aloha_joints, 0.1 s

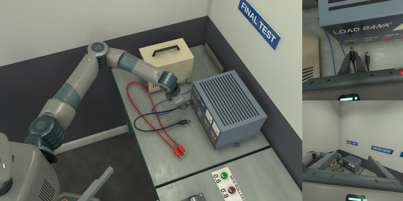R joints 86 21 -19 129 -103 79 40, 466 7 582, 40 91 -7, 91 -41 -6, 128. L joints 99 84 -104 103 -108 71 53, 559 637 58, 32 20 -93, 51 -86 -1, 19. Torso joints 609. Base. Camera 559 -203 1250, -11 57 -81, 98 18 -1
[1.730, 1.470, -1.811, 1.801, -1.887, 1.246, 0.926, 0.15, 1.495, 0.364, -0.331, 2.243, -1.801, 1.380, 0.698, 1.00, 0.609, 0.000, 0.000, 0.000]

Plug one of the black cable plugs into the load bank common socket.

[1.718, 1.484, -1.813, 1.821, -1.947, 1.191, 0.949, 0.00, 1.495, 0.364, -0.331, 2.243, -1.801, 1.380, 0.698, 1.00, 0.609, 0.000, 0.000, -0.001]
